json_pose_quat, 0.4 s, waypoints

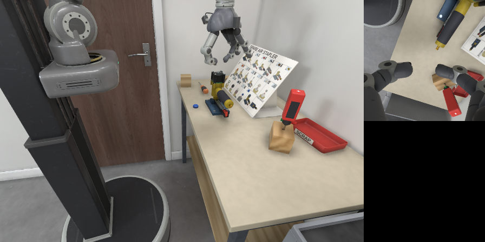R 537 -57 1109, 2 1 -100, 95 30 2, 36, tips 0 -31 158, 30 125 156, 0 28 160, -30 125 156. Base. Camera 212 -681 1295, 22 81 -54, 96 -27 -1
{"arm": {"position": [0.537, -0.057, 1.109], "rotation": [0.007, 0.591, 0.806, 0.009], "gripper": 0.036, "thumb": [0.000, -0.031, 0.158], "index": [0.030, 0.125, 0.156], "middle": [0.000, 0.028, 0.160], "ring": [-0.030, 0.125, 0.156]}, "base": [0.000, 0.000, 0.000]}

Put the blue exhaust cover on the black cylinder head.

{"arm": {"position": [0.538, -0.057, 1.109], "rotation": [0.006, 0.591, 0.806, 0.009], "gripper": 0.037}, "base": [-0.060, 0.000, 0.000]}
